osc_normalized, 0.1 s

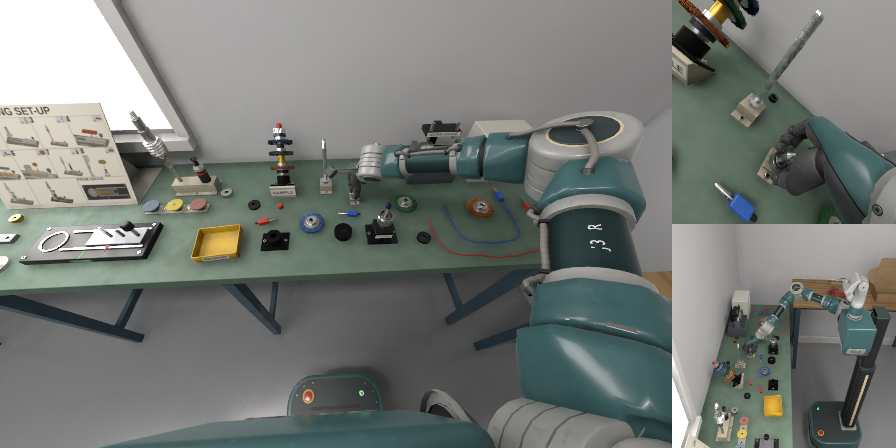R 655 -93 41, 3 -1 -100, 100 9 3, 27, tips 15 26 125, 24 67 126, 6 69 125, -10 43 56, -22 42 51. Base. Camera 129 -7 562, 60 -3 -80, -5 -100 0

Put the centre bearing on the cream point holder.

[0.000, 0.000, 0.000, 0.000, 0.000, 0.000, 0.36, -0.001, -0.006, 0.001, 0.001, 0.009, 0.001, 0.000, 0.015, 0.002, 0.000, 0.000, 0.000, 0.000, 0.000, 0.000, 0.000, 0.000, 0.000]
